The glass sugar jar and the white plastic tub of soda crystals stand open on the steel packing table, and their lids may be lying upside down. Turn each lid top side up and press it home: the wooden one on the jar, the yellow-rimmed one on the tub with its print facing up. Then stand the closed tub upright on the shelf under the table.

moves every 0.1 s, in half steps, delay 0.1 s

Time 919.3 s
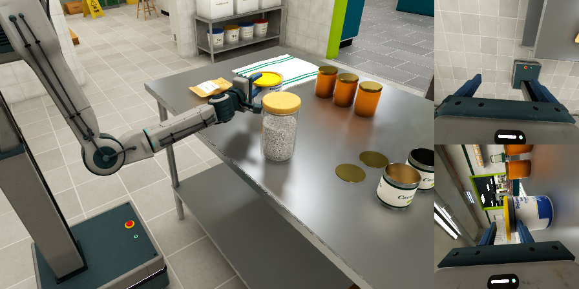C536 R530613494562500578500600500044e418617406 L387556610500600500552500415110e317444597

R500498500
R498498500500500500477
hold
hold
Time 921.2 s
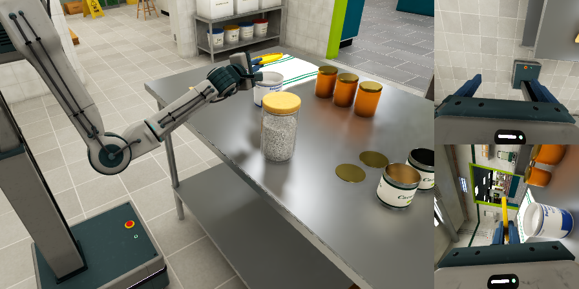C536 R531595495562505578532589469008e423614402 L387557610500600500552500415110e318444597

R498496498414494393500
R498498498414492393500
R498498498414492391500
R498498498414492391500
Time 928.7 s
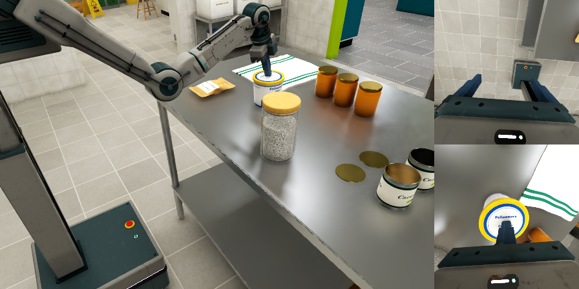C536 R540613508525596513551476583000e453593459 L386556610500600500552500415110e317444597

hold
hold
hold
R493496495499494494540
R485466492500486482540
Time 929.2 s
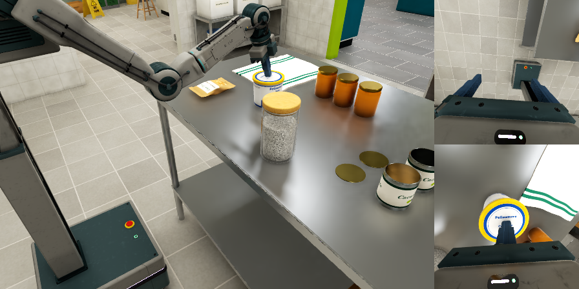C536 R540613508525596513551476583000e453593459 L386557610500600500552500415110e318444597

R471458487500474466540
R458458479500464452540
R447470476499458441540
R441478473495458437540
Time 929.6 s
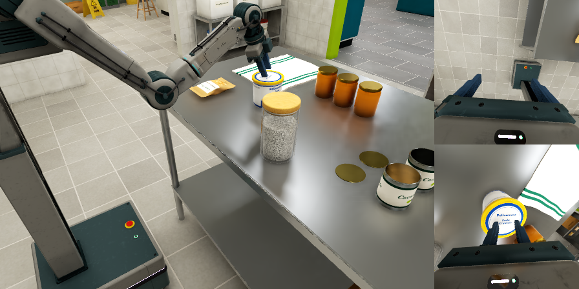C536 R536609506540590518533468589051e443603454 L387557610500600500552500415110e317444597

R443486475492458435540
R448494478488460434529
R456510481484464434500
R464526484482468431500
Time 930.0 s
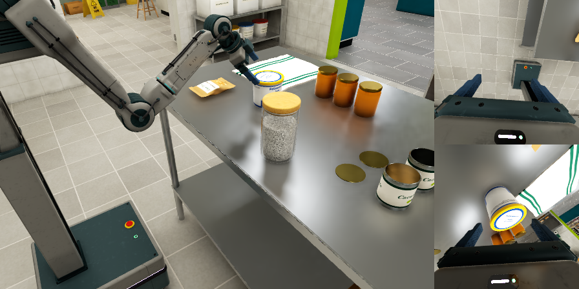C536 R527607503565572526499466594110e424616446 L386556610500600500552500415110e317444597

R473548487480472429500
R481566490478474429500
R487580492476476429500
R489582495476478433500
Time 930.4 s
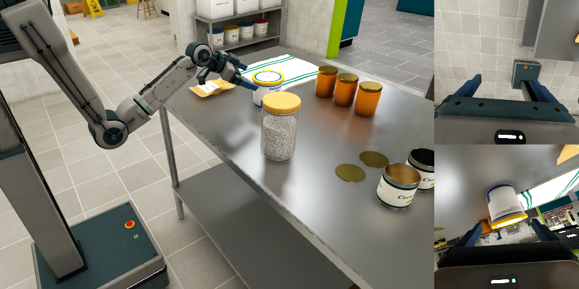C536 R523615501583546531474483595110e404622438 L387557610500600500552500415110e317444597

R490560497484484450500
hold
R496510498
R498502498
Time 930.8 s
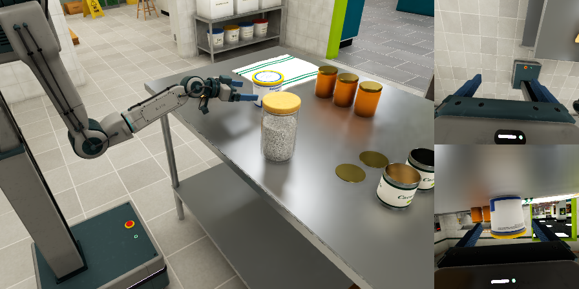C536 R522624501590526535464500593110e396624434 L387557610500600500552500415110e318444597

hold
hold
R533506510
R566514524
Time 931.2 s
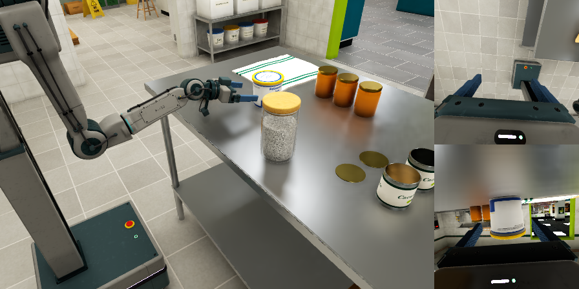C536 R522625501590526536463500593110e397624435 L387557610500600500552500415110e318444597

R585518530
R583518530
R576516525
R566512522
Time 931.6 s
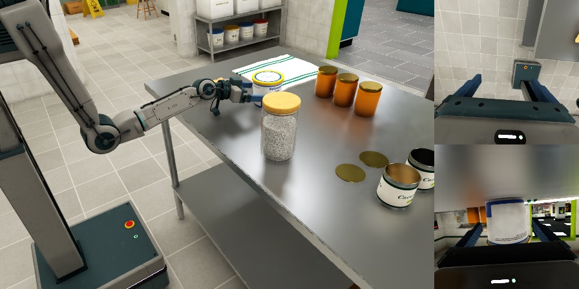C536 R535628506590526535463500593110e410621440 L387557610500600500552500415110e318444597

R545506515
hold
hold
R500498498
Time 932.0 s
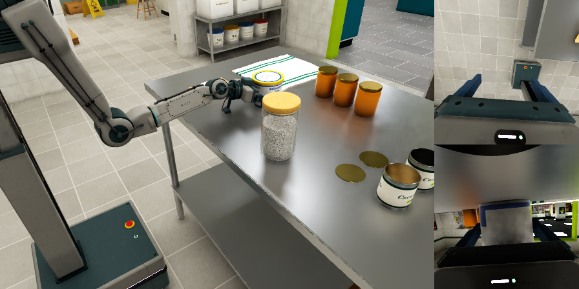C536 R542629509590526535463500593110e415619442 L387557610500600500552500415110e317444597

hold
R500498498500500500460
R500498498500500500460
R498498498500500500460
hold
R498498498500500500460
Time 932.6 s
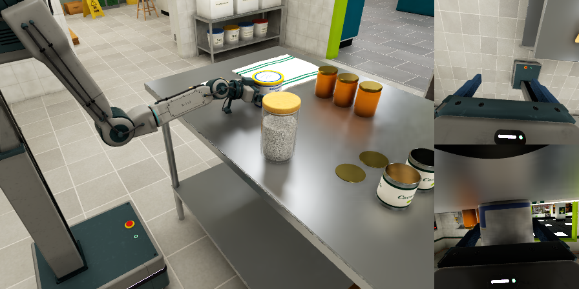C536 R542629509590526535463500593102e415619442 L387557610500600500552500415110e317444597

R498498498500500500490
R498498498500500500490
R498498498500500500490
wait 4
R493470491
R484444482
R472422464500504498500
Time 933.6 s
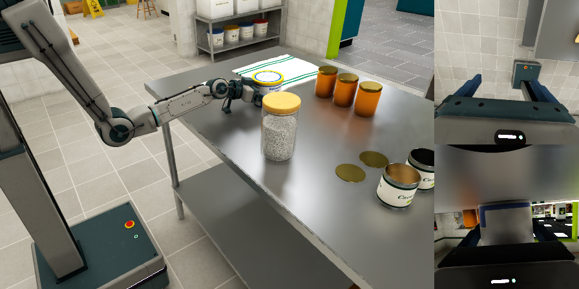C536 R542628508590527535463500593102e415619441 L387557610500600500552500415110e317444597

R456418446500508498500
R435436422500514496500
R421458402502520496500
R412478391502524496500
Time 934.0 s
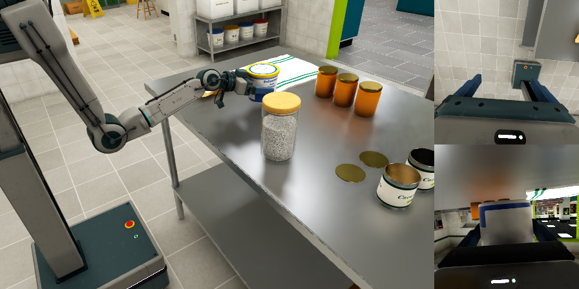C536 R533618497592527529469500595102e407622434 L387557610500600500552500415110e317444597

R409488386502526498500
R407490386500526498500
R407490386500526498500
R405490386500526498500
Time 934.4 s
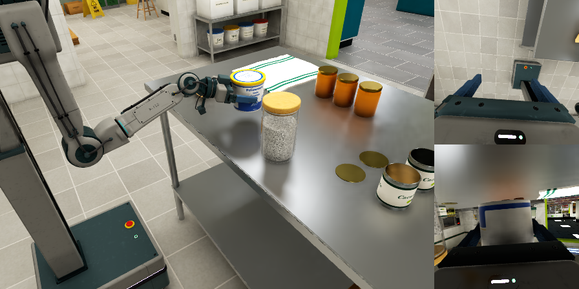C536 R518618479595527516483500599102e392624423 L387557610500600500552500415110e317444597

R405490384500526498500
R405492384500526498500
R405492384500526498500
R405494386500526496500
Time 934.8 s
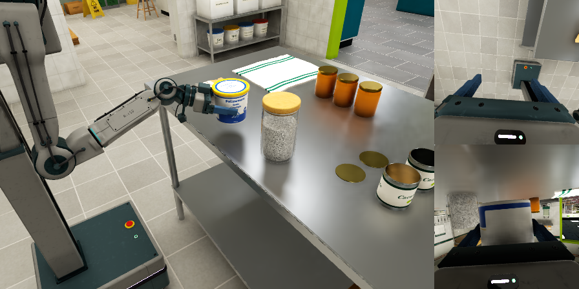C536 R503617461596527502498500600102e377622409 L387557610500600500552500415110e318444597

R405492386500526496500
R405494386500526498500
R403492386500526498500
R403492386498526498500
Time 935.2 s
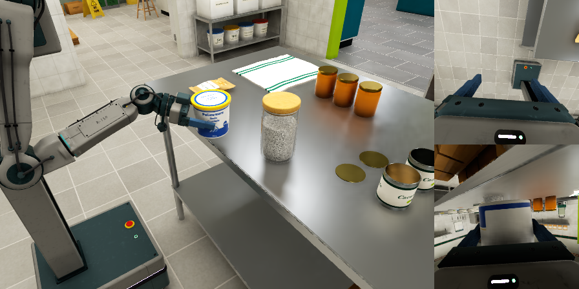C536 R488618442596527489512499599102e363616395 L387557610500600500552500415110e318444597

R408492390498524498500
R433492422498518498500
R463494455
hold
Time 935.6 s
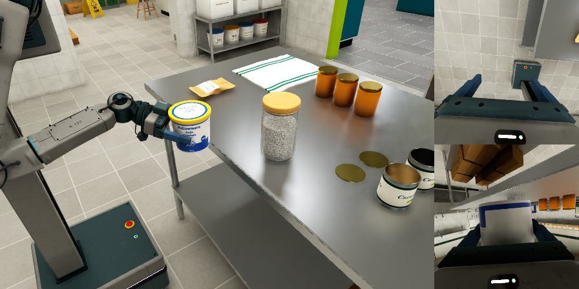C536 R476617428594527478523500597102e354608384 L387556610500600500552500415110e318444597

hold
R498494500
hold
hold
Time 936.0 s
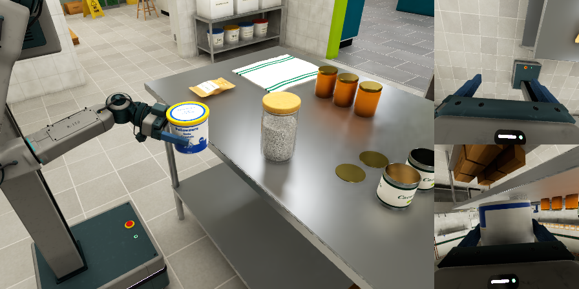C536 R476617428594526477523500597102e353608384 L387557610500600500552500415110e318444597

hold
R494494497
R494494497
R494494499500500498500
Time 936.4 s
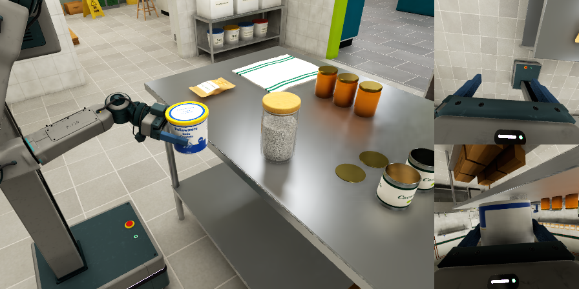C536 R475617427594526477523500597102e353608384 L387556610500600500552500415110e318444597

R496494500
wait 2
L496498498
R496500498 L496502498
R498508500e500512500 L496510498e502512500
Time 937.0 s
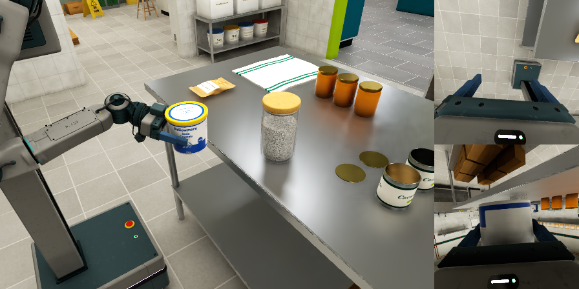C536 R475617428594526477523500597102e353608384 L387557610500600500552500415110e318444597

R498516500e502522500 L498520500e502522500
R498524500e502534500 L498528500e500532498
R496532500e502540500 L498534500e500540498
R496540500e500548500 L496542500e500546498
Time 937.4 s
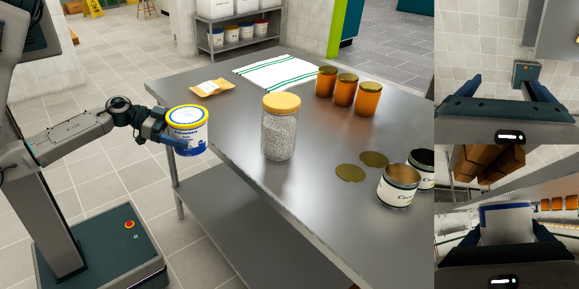C536 R475621428594526477523500597102e353612384 L387560610500600500552500415110e318448597

R496548498e500552500 L496550498e502552500
R496554498e500556502 L496558498e504556502
R498562500e498556504 L496566498e507560507
R498558500e498556504 L496562500e505558505
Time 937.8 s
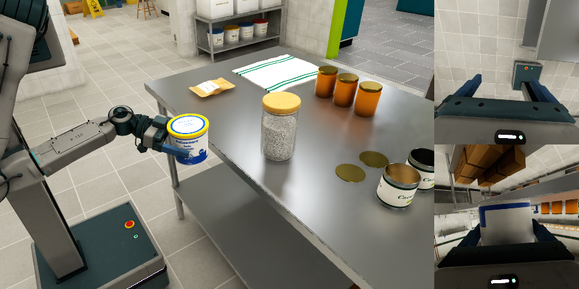C536 R475630427594526477523500597102e353621384 L387569610500600500552500415110e318457598

R498554500e500556502 L498556500e504556502
R496550500e500556500 L498554500e502556500
R496550498e500558500 L496552498e500556498
R496554498e500558500 L496556498e502558500
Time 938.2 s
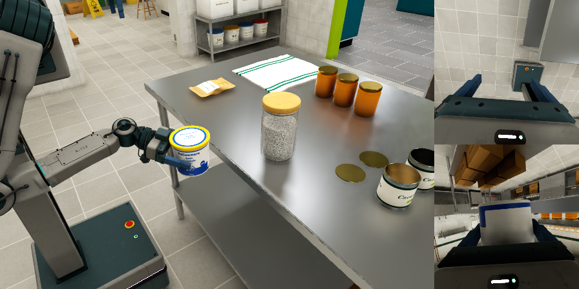C536 R475640428594526477523500597102e352630384 L387579610500600500552500415110e319467598

R498554500e500558502 L496556498e502558500
R498550500e502558502 L498554500e502556500
R498550500e502556502 L498554500e502556500
R498548500e502556500 L498552500e500554500
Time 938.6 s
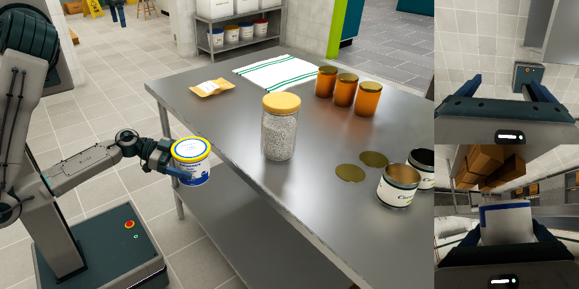C536 R475649428594526477523500597102e352639384 L387589610500600500552500415110e319476598

R498548500e500556500 L496550500e500554500
R496550500e500556500 L496552498e502556500
R496550500e500556500 L496552498e500556500
R496552500e500556500 L498556498e502556500
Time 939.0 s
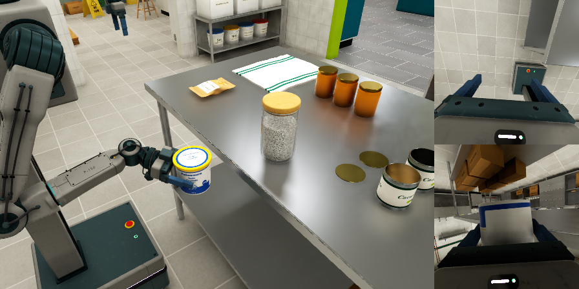C536 R475658428594526478523500597102e352648384 L387598610500600500552500415110e319485598

R498550500e502556500 L498554500e502556500
R498550498e502556500 L498554500e502556500
R498548498e502556500 L498552500e500556500
R498550498e500556500 L496554500e502556500
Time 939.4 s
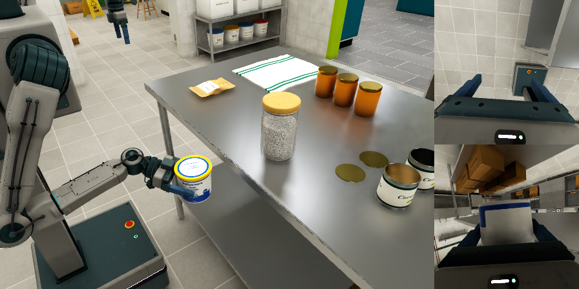C536 R475667428594526477523500597102e352658384 L387607610500600500552500415110e319494598

R498550500e500556500 L496552498e502556500
R498550500e500556500 L496552498e500554500
R498550500e500556502 L498554498e502556500
R498550500e500556500 L498552500e502556500
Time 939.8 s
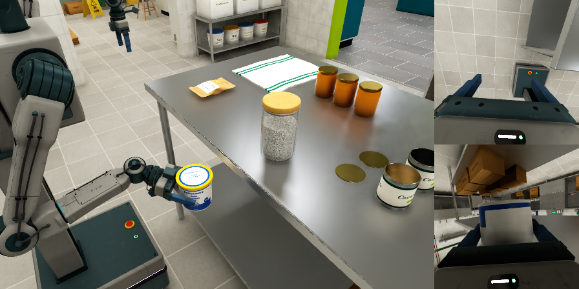C536 R475677427594526477523500597102e352667384 L387616610500600500552500415110e319503598

R498550500e500556502 L498554500e502556500
R498548500e500556500 L498550500e500554500
R496550500e500556500 L498552500e500554500
R496550500e500556500 L496552500e500556500
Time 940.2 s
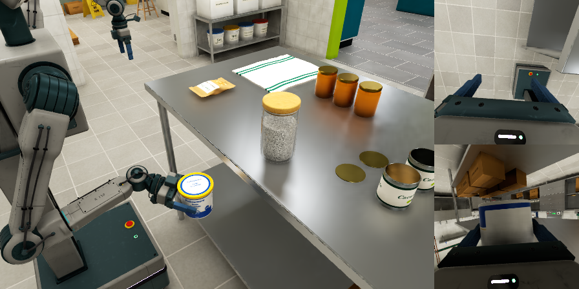C536 R475686428594526477523500597102e352676384 L387625610500600500552500415110e319512598

R496550500e500556500 L496554498e502556500
R498548500e502556500 L496552498e500556500
R498550500e502556500 L498554498e502556500
R498552500e502556500 L498554500e502556500
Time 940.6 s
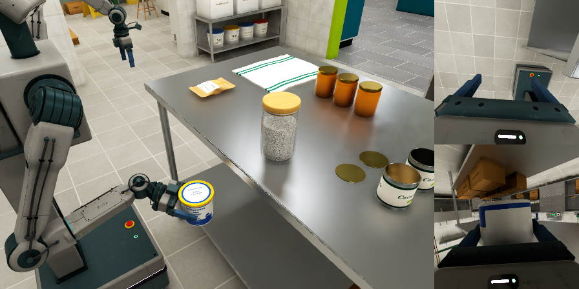C536 R475695428594526477523500597102e352685384 L387634610500600500552500415110e319521598

R498552500e500556500 L498554500e502556500
R498550500e500556500 L498554500e502556500
R498548500e502556500 L498552500e500554500
R498550498e500556500 L498554498e502556500
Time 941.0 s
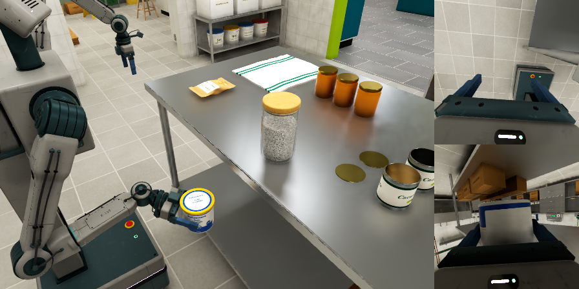C536 R475704428594526478523500597102e352694384 L387643610500600500552500415110e319531598

R498550498e502556500 L498552498e500554498
R498546500e502556498 L498548498e498554498
R498538500e502556498 L498540500e495552493
R498530500e502548498 L498532500e496542496
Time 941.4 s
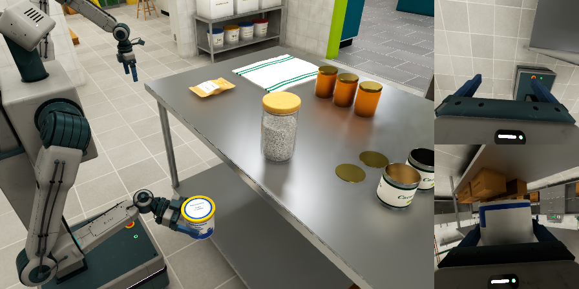C536 R475713427594526477523500597102e353703384 L387652610500600500552500415110e318539598

R498522500e502534498 L496524500e498532498
R498514500e502520500 L498516498e502520500
hold
L498504500
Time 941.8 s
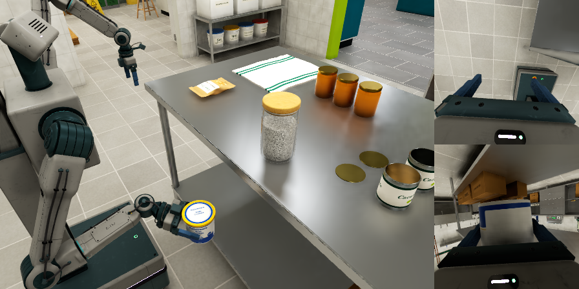C536 R475717427594526477523500597102e353708384 L387656610500600500552500415110e318544597

hold
hold
hold
R500502500
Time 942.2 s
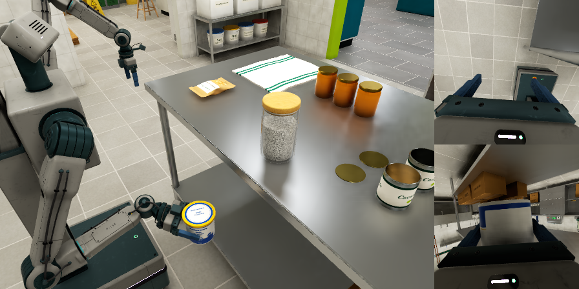C536 R475717428594526477523500597102e353708384 L387656610500600500552500415110e318544597

R509538505 L498498498
R523580513
R530616520
R534628522
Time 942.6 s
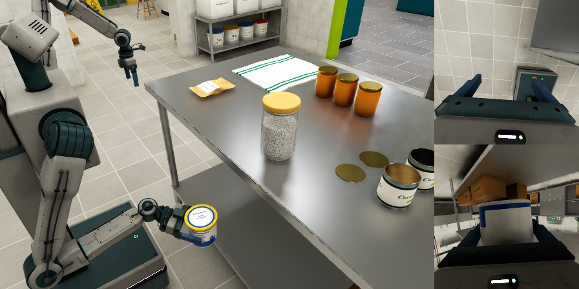C536 R478728429594525477524500597102e354710388 L387656610500600500552500415110e318544597

R535632524
R539630527
R548624534
R560618541
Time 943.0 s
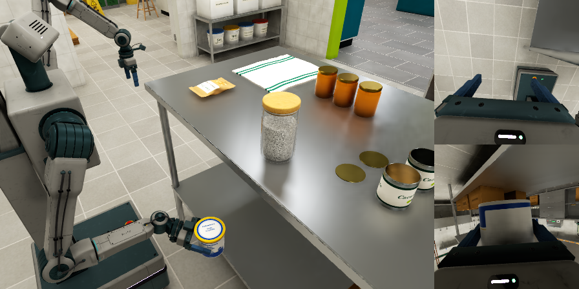C536 R485750433594525477523500597102e359716398 L387656610500600500552500415110e318544597

R573604551
R584590558
R595572566
R604556573
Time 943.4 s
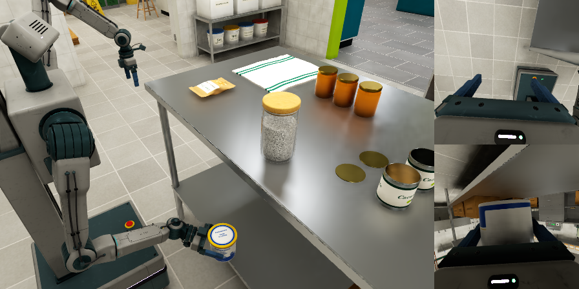C536 R498766442594526477523500597102e373722411 L387656610500600500552500415110e318544597

R610540577
R614530578
R615524580
R614524578
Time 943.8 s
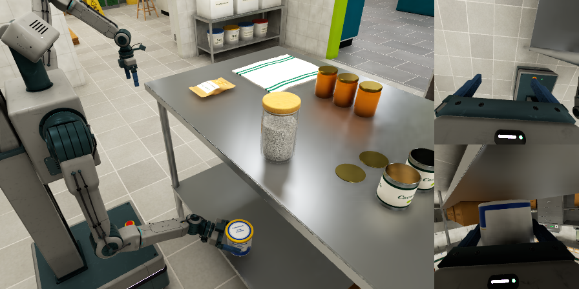C536 R516774455594526477523500597102e393724425 L387657610500600500552500415110e318544597

R602528571
R587534561
R565538544
R545538529
